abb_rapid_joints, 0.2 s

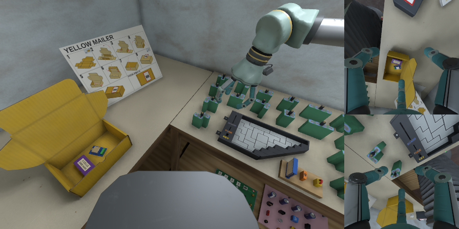R joints 116 45 -111 102 -92 90 35, 490 -206 170, 0 20 -98, -98 18 4, 67, tips 0 -42 146, 36 21 147, -36 21 146. L joints 53 101 0 136 -115 163 82, 160 398 286, -1 0 -100, -21 98 0, 108, tips 0 62 147, 53 -31 147, -54 -31 147. Torso joints 283. Base. Head 0 48. Camera 103 1 516, 67 0 -75, 0 -100 0
T_ROB_R: MoveAbsJ [116.0,45.5,-110.9,101.9,-92.0,89.7,35.3], vmax, fine, tool0;
T_ROB_R: g_MoveTo 67.2;
T_ROB_R: Set_thumb [0.0,-42.1,146.5];
T_ROB_R: Set_index [36.0,20.5,146.6];
T_ROB_R: Set_middle [-35.7,20.7,146.4];
T_ROB_L: MoveAbsJ [53.1,101.3,-0.1,136.5,-114.8,162.8,82.4], vmax, fine, tool0;
T_ROB_L: g_MoveTo 107.9;
T_ROB_L: Set_thumb [0.0,61.8,146.6];
T_ROB_L: Set_index [53.4,-30.7,146.7];
T_ROB_L: Set_middle [-54.0,-31.2,146.6];
Set_torso [283.2];
Set_base [0.0,0.0,0.0];
Set_head [0.1,48.1];

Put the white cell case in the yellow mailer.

T_ROB_R: MoveAbsJ [116.2,45.5,-110.9,102.0,-92.0,89.8,35.3], vmax, fine, tool0;
T_ROB_R: g_MoveTo 67.6;
T_ROB_R: Set_thumb [0.0,-41.6,146.8];
T_ROB_R: Set_index [36.7,21.2,146.6];
T_ROB_R: Set_middle [-36.0,20.9,146.4];
T_ROB_L: MoveAbsJ [57.5,118.0,-10.2,127.2,-111.3,157.2,70.6], vmax, fine, tool0;
T_ROB_L: g_MoveTo 107.7;
T_ROB_L: Set_thumb [0.0,61.9,146.6];
T_ROB_L: Set_index [53.8,-30.1,146.5];
T_ROB_L: Set_middle [-54.3,-30.7,146.7];
Set_torso [282.4];
Set_head [-0.1,48.0];
